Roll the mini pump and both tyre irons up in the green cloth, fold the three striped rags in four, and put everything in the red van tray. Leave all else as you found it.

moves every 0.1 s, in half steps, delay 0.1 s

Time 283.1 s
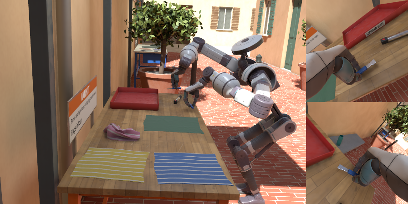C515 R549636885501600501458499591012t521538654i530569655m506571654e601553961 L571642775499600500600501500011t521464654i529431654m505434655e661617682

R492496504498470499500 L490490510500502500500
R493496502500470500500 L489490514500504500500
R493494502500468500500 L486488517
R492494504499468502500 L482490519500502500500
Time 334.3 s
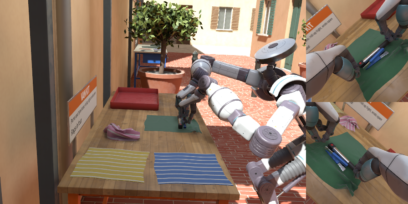C515 R556641722506600500403505478000t520552652i530567654m506566654e605580843 L556641671506600500597494478000t521452653i525431655m509446589e635631575

R532502515501516508500t501494501i500505501m500505501 L528500494500482510500t500505500i499495500
R530504514501516508500i500502500m500502500 L525502494498484509500
R526508513502516507500t500495500i500505499m500505500 L524508496499486507500t500506501i499495500
R524512511502514504500t500499500i500501500m500501500 L522514497499486504500t501503501i500498500
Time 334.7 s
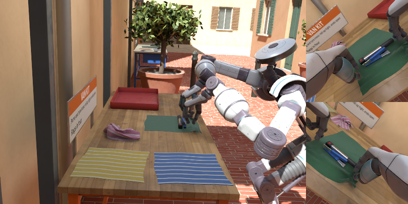C515 R563641726499600499401499490006t521545653i530571655m506571655e606579844 L562641670499600500600501491002t521458653i524425655m509446592e639632573

R522520507500514503500t500496500i500503500m500503500 L519522495500486503500t501505500i500496500
R516526505500512503500t500494500i500505500m500506500 L512526497500488503500t501506500i499494500
R508526503t500491500i500509500m500509500 L506526499t500509500i498491500
R502524501t500490500i500511500m500511500e497506495 L500522500498498499500t500510500i498490499
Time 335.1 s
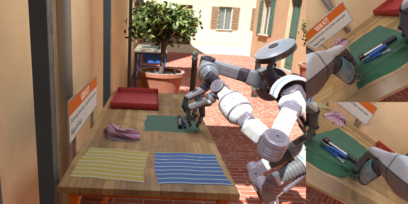C515 R567646727496600500400496499017t521539653i530577655m506577654e605582843 L565646669496600500600504500012t521465653i523419655m509446592e641634572

R500522500t500489500i500511500m500511500e497502495 L500520500t500510500i499490500e505502497
R498518499t500490500i500509500m500509500 L500520500
R500512500 L501514498
R502510501500502500500 L500510500
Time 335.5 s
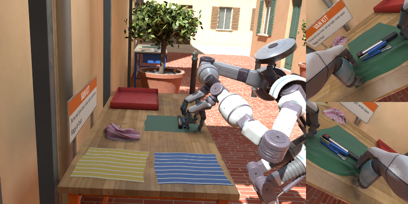C515 R566650727496600500400496499043t521527653i530590655m506590655e604582843 L565650669497600500600503500028t521475653i522408655m509446592e642635571

hold
Lt500502500
Rt500496500
L500506500
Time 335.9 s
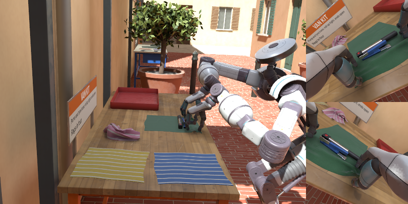C515 R567650727497600500400497500044t521527653i530591655m506591655e604582842 L565650669497600500600503500029t521476653i522408655m509446592e642635572

Rt500498500i500499500m500499500 Lt501500500i500502499
R498506499t500499501i500498500m500498500 L497506500t501499500
Rt500500501i500497500m500498500 L496506499i500503500
Ri500499500m500499500 L493506499i500501500
Rt501507499i500495499m500497499 L493506499t501492499i501507499m500500498
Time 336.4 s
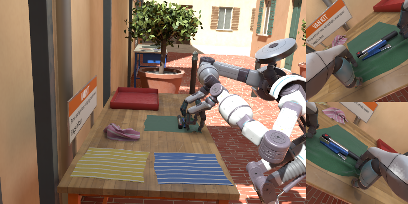C515 R566650727497600500400497500042t521527653i530589655m506589654e604582842 L565650669497600500600503500028t521476653i522410655m509446592e642635572

Rt502516497i500490498m500494499 L493506499t501483497i502515497m500501496
R497506500t502517497i500490498m500494499 L493506499t501483497i502515497
Rt502521494i500487497m500492498 L494504501t502479495i503519495m500500496
R497504500t501518495i500488497m500492498 L494502501t501488497i502511497m500500496
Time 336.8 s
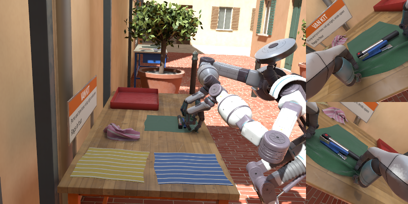C515 R566651727497600500400497500014t523545650i530577652m506582653e604583842 L564651669497600500600503500000t523457649i525429651m509446588e642635572

Rt501511497 L494500501t500492499i501507499m500500496
Rm500495500 Lm500500496
R500498500t500502501i500496500 L494500501m500500496
Rt500500501 L494500501i500504500m500500496
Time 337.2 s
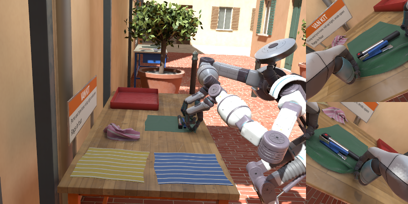C515 R566651727496600500400496500000t523553648i530572652m506575652e604583842 L563651669497600500600503500000t523452649i525432651m509446582e641636572

R497500500m500498501 L496500499t500499500i500502500m500499497
Rt499499501i499497500 L496500499t500496500i501504500
Rt499498501i500498500 L496500499t500497500i501503499m500498498
Rt499498501i500499500 L496500502i500502500
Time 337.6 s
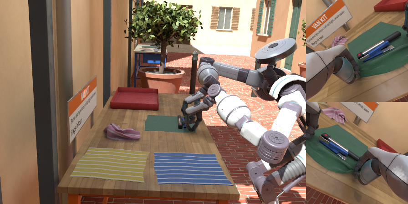C515 R566651727496600500400496500001t522550650i530570652m506573653e604583842 L562651669497600500600503500000t523452650i526433652m509445579e641636573

Rt500497502i500501501 L497502500t499500501i499500501
Rt500495502i500502501m500501501 Lt499502501i499497501
Rt499494502i500502501 Lt499503501m500501502
R498502499m500500501 Lt499503501i499497501m500501504
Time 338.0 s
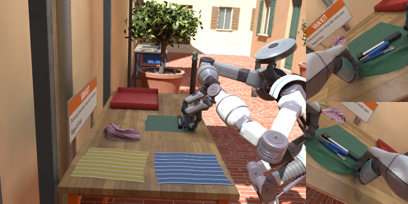C515 R566651727496600500400496500004t522548651i530571653m506574654e604583842 L561651669497600500600503500000t523452651i525431653m509444579e641636573

Ri500501501 Lt499504501m500501505
Rt500496501 Lt499504502i500498501m500501505
Lt499504502m500501505
Lm500500504
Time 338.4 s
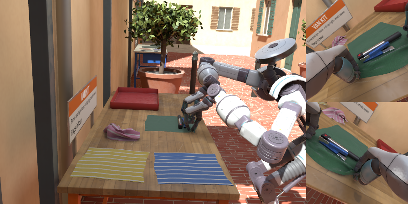C515 R565650727496600500400496500006t522546652i530572654m506573654e604583842 L561651669496600500600504500000t522453652i525429654m509446585e641636573

L500504500m500500504
Rt500497501i500501500
Lm500500502
Rt500496501 Lt499503501i499498501m499500504
Lt499501500i499500500
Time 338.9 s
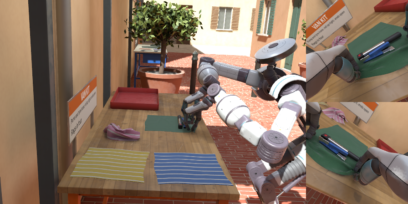C515 R565650727496600500400496500007t522546652i530573654m506573654e604583842 L561651669497600500600503500000t522454652i525428654m509446590e641636573

Rt500502500i500497499m500498499 L498504499t500497500i501504499m500499500
Rt501507498i500493498m500497499 Lt500496499i501506498m500500496
Rt501511497i500492497m500496498 Li501504499
Rt501513495i500491497m500495498 Lt500495499i500504499m500500496
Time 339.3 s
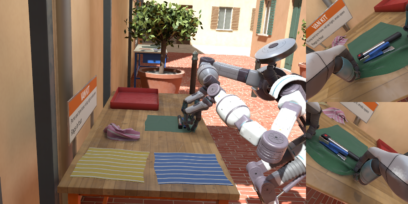C515 R566651727496600500400496500000t522549651i530568653m506571653e604583842 L561651669497600500600503500000t522452652i525432653m508446589e641636573

Rt502515494i499490496m500495498 Lt500491497i501508497m500500496
Rt502517493i499488495m500495498 Lt501485495i502514495m500500496
Rt503517494i499487495 Lt502478491i504521491m500500496
L497504500m500500496
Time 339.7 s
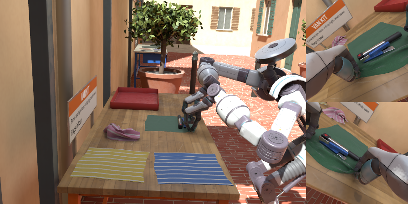C515 R565651727496600500400496500000t521552650i529569653m506567652e604583842 L561651669497600500600503500000t522451652i525432654m508446584e641636573

Rt503517493i500486495m501497499 Lt503477491i504522491m500500496
Rt503518493i500485494m501496499 Lt502478491i502522490m500499497
hold
Lt503478491i501522490m500499498
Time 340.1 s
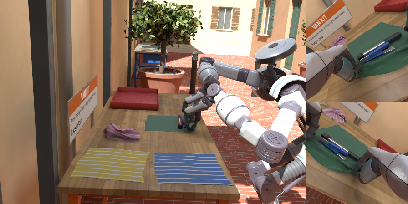C515 R565651727496600500400496500000t522552650i530569653m506566652e604583842 L561651669497600500600503500000t521446651i532436653m508445580e640636573

Ri499485494m500496498 Lt504486494i495513494
hold
Lt509490496i500512494
R500502500
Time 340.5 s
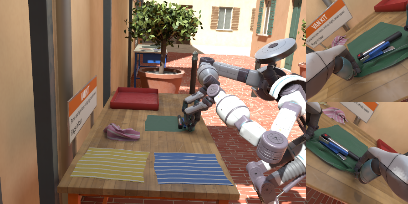C515 R565651727496600500400496500000t522553651i531569654m506566652e604583842 L561651669497600500600503500000t512439647i527443651m508444578e640636573

Lt511488496i502512494
hold
hold
hold
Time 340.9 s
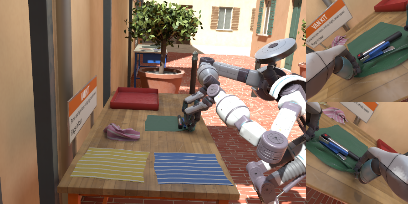C515 R565651727496600500400496500000t522553651i531569654m506566652e604583842 L561651669497600500600503500000t515437647i530444650m508444578e640636573

hold
R500500500 L500498500
R500498500 L500496500
R500494500 L500492500
R498490499 L500490500
R500488497 L500490503
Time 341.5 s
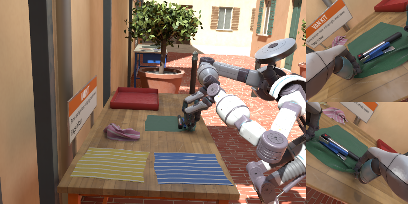C515 R565650727496600500400496500000t522553651i531569654m506566652e604582842 L561650669497600500600503500000t515437647i530444650m508444578e640635573

R501490498 L500490503
R500490500 L500490500
R498490499 L500490500
R500492497 L500492500
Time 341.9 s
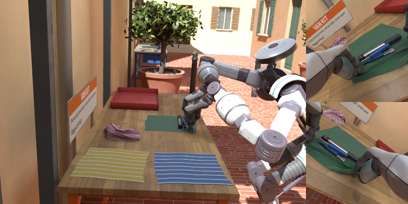C515 R565648727496600500400496500000t522553651i531569654m506566652e604581842 L561648670497600500600503500000t515437647i530444650m508444578e639635574

R501494498 L499494502
R500496500
hold
hold
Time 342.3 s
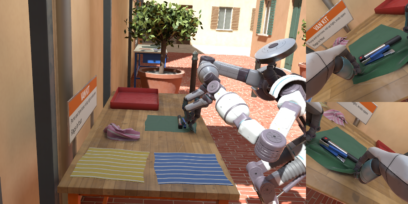C515 R565646727496600500400496500000t522553651i531569654m506566652e604581842 L561647670497600500600503500000t515437647i530444650m508444578e638635574

hold
Lt508498499i498505497m500500502
Lt506513504i496490502m500502508
Lt504523505i495479504m500503510
Lt504522505i496478505m500501510
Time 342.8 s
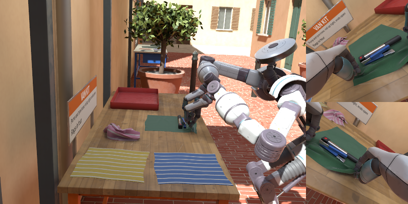C515 R565646727496600500400496500000t522553651i531569654m506566652e604581842 L561647670497600500600503500000t513442647i527442649m508446586e638635574

Lm500499507
Lt505508502i498493501
Li499499500
Lm500500501
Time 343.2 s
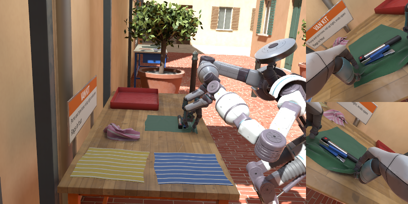C515 R565646727496600500400496500000t522553651i531569654m506566652e604581842 L561647670497600500600503500008t520462653i524422655m508445592e638635574

hold
hold
L506496499t500502500i499498500
L511492499t500503500i499497500
L517488495t500505500i499495500
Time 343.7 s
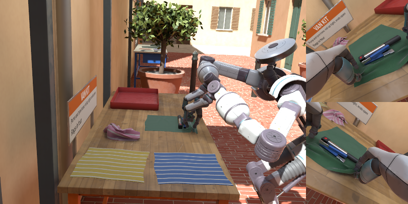C515 R565646727496600500400496500000t522553651i531569654m506566652e604581842 L562646670497600500600503500010t521464653i523420655m508445593e639634573

L519484495t501502500i500498500
L522482495t500504500i499496500
L524484496t500502500i500498500
L518488496t500505500i499495500
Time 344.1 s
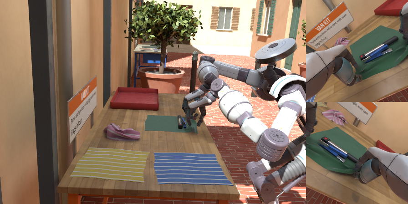C515 R565646727496600500400496500000t522553651i531569654m506566652e604581842 L567642669496600500600504500017t521468653i523416655m508445593e641632572

L511492499t500505500i499496500
L506496499
hold
Li500499500
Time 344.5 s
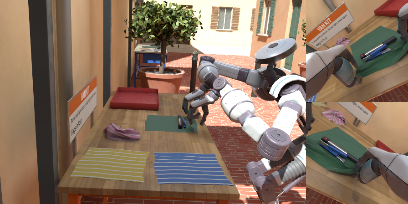C515 R565646727496600500400496500000t522553651i531569654m506566652e604581842 L568641668497600500600503500023t521472653i522412655m508445593e641632571

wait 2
Lt500504501i500494501m500500504
Lt500517503i500485502m499498523
Lt500528502i501469501m498473550
Lt501530499i505471499m496434553
Lt501524496i504478496m499438533
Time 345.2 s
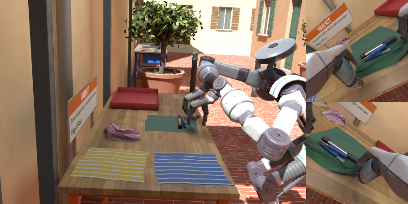C515 R565646727496600500400496500000t522553651i531569654m506566652e604581842 L568641668497600500600503500067t521495656i523386657m507431635e641632571

Li506489497m500461508
Lm501480500
hold
hold
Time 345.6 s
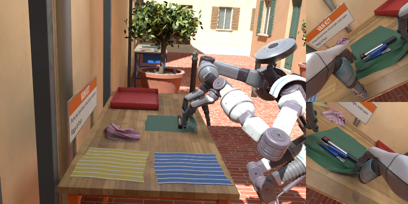C515 R565646727496600500400496500000t522553651i531569654m506566652e604581842 L568641668497600500600503500119t522513652i529374655m506373655e641632571

hold
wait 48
Lt500498501i500498500m500503500
hold
Lt500493501i500501500
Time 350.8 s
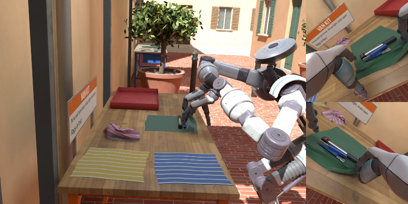C515 R565646727496600500400496500000t522553651i531569654m506566652e604581842 L568641668497600500600503500119t522513652i530373655m506371655e641632571

Lt500495501i500505500m500504500
L498500499t500495501m500504500
Lt500498501i500501500m500499500
Lt500496501i500502501m500501500
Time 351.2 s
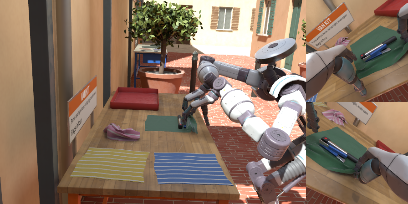C515 R565646727496600500400496500000t522553651i531569654m506566652e604581842 L568641668497600499600503500110t522507653i530378655m506376655e641632571

Lt500503500i500501500
Lt500501499i500501500m500503500
Lt500497500i500503500
Lt500488502i500508501m500503500
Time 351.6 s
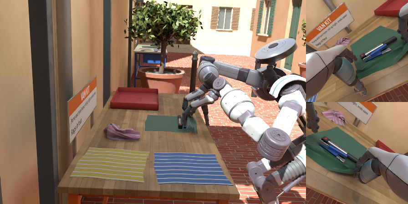C515 R565646727496600500400496500000t522553651i531569654m506566652e604581842 L568641668497600500600503500108t522507654i530379655m506377655e641632571

Lt500503500i500498500m500501500
Lt500503499i500498500m500503500
L498502499t500503498i500500499m500505500
Lt500496499i500506499m500507500
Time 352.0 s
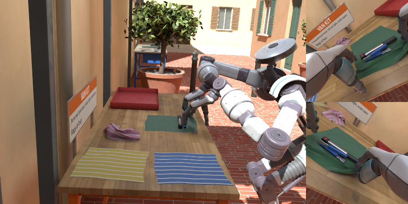C515 R565646727496600500400496500000t522553651i531569654m506566652e604581842 L568641668497600500600503500104t522504654i530381655m506380655e641632571

L498502499t499493499i500503499
L497504500t499491500i500504500m500506500
L496504499t500490500i500506500
L496504499t500490500i500509500m500507500
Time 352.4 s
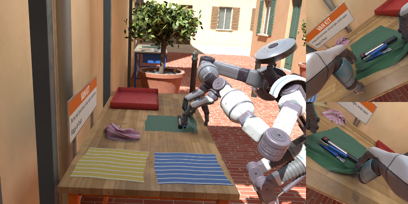C515 R565646727496600500400496500000t522553651i531569654m506566652e604581842 L567642668497600500600503500088t521496653i530387655m506387655e641632571

L496504499t500490500i500510500m500508500
L494508501t500491500i500510500m499510500e501494496
L493510499t500491500i500505500m499510500e502498497
L493512499t500491500i500506500m500511500
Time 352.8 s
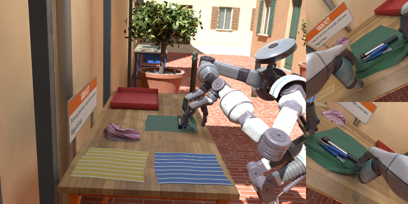C515 R565647727496600500400496500000t522553651i531569654m506566652e604581842 L566644668497600499600503500065t521484653i530399654m506398655e641632571

L493518499t500493500i500505500m500505500
L496522499t500498500i500505500m500505500
L498520499t500498500i500505500m500503500
L500518500t500500499i500501500m500501500
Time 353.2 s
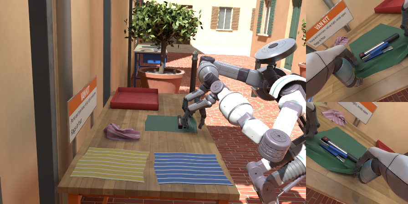C515 R565646727496600500400496500000t522553651i531569654m506566652e604581842 L565647668497600500600503500050t521477653i529405654m506407655e643633571

L500516500t500492498i500505499m500503499
L500514500t500499500i500502500m500501500
L500510500t500497500i500503500m500502500
L500506500t500503501i500500501m500499500
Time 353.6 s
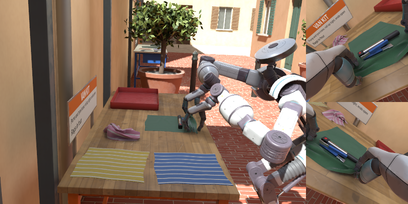C515 R565646727496600500400496500000t522553651i531569654m506566652e604581842 L565651668497600500600503500043t521472652i529409654m506409654e644635571

Lt500504501
hold
Lt500505501
Lt500505501
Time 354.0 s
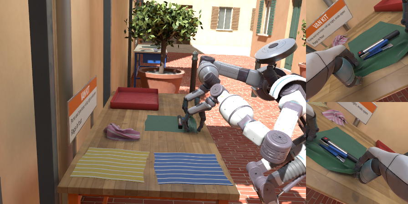C515 R565646727496600500400496500000t522553651i531569654m506566652e604581842 L565650668497600500600503500044t521473653i529409655m506408654e644635571

Lt500501500i500502499m500502500
Lt500498500i500504499m500501500
L500506500t500493499i500506499m500502500
Lt501487498i500509499m500504499
L497506500t501482496i500511498m500506499
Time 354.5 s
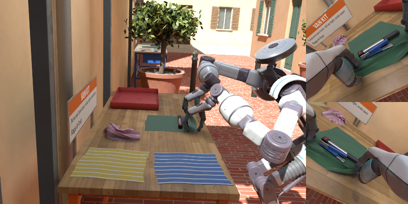C515 R566646727496600500400496500000t522553651i531569654m506566652e604581842 L565651668497600500600503500038t521470653i529414654m506410654e644635571

Lt501487497
Lt499512503i500493502m500499501
Lt499519504
Lt499519504i501493502m500500501
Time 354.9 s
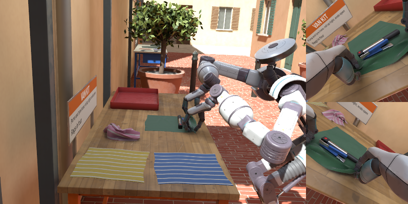C515 R565646727496600500400496500000t522553651i531569654m506566652e604581842 L564651668497600500600503500025t522461651i529418654m506414654e644635571

Lt499514502
Lt499505501i500502500m500501500
L500506500t499500500
Lt500494499i500504499m500501499
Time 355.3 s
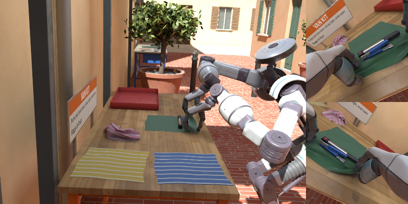C515 R565646727496600500400496500000t522553651i531569654m506566652e604581842 L564650668497600500600503500035t521470653i530415655m506414654e643635571

Lt501487498i500507498m500504499
Lt502479495i500512496m500506498
Lt502479494i500512496m500506498
Lt501489497i500507499m500504499
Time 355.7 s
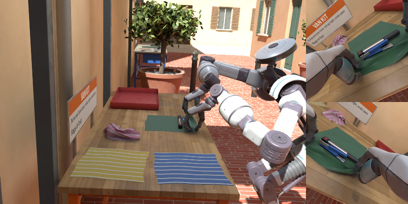C515 R565647727496600500400496500000t522553651i531569654m506566652e604581842 L564651668497600500600503500007t523451649i530428651m506420652e644635571

Lt499503502i500499502m500501501
Lt499507503i500497502
Lm500501501
L497500500
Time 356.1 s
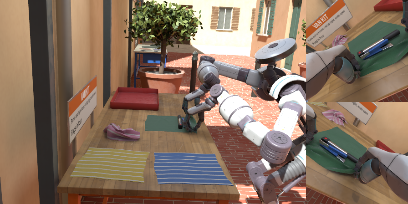C515 R565646727496600500400496500000t522553651i531569654m506566652e604581842 L565651668497600500600503500009t522453650i530426653m506421653e644635571

hold
Lt500502501
Lt500501501
Lt500496499i500503499m500502499
L498502499t501492498i500506499m500504499
hold
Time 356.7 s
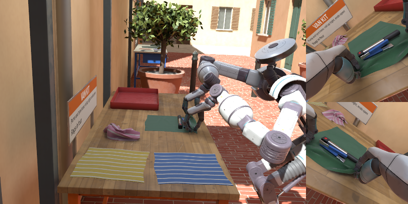C515 R565646727496600500400496500000t522553651i531569654m506566652e604581842 L564651668497600500600503500007t522453651i530428652m506423653e643635571

Lt500496499
Lt499500500i500501500
Lt499502501i500500501m500500501
hold
Lt500499500i500501499m500501500
L500502500t500497500i500502499m500502500
Lt501493498i500505498m500503499
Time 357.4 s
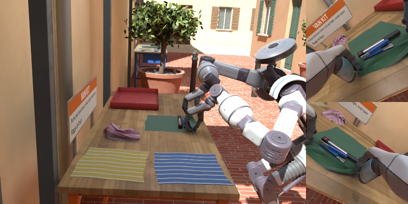C515 R565646727496600500400496500000t522553651i531569654m506566652e604581842 L564651668497600500600503500001t522450651i530431653m506426653e643635571

Lt501490497i499507498m500504499
L499504502t502484494i499511496m500505498
Lt502483493i499512495m500505498
Lt503483493i500514495
